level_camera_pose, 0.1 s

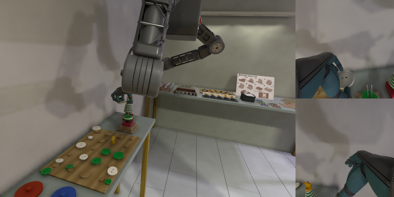R -29 214 1154, -44 79 -42, -86 -24 45, 96, tips 15 -12 123, 21 106 124, 4 106 125, -13 107 122. L -125 296 829, -10 94 34, 100 10 2, 31, tips 15 -15 110, 16 -78 109, 7 -45 64, -10 -43 57. Base. Camera 479, 2 30 95, 100 -7 0
R493553538456579458414476545096t500500500i500500500m500500500r500500500 L469574457490594534600510502031t500500500i500500500m500500500r500500500 B500500500

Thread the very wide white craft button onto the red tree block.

R493553539 L474574465491594534599511495016t501489499i502511497
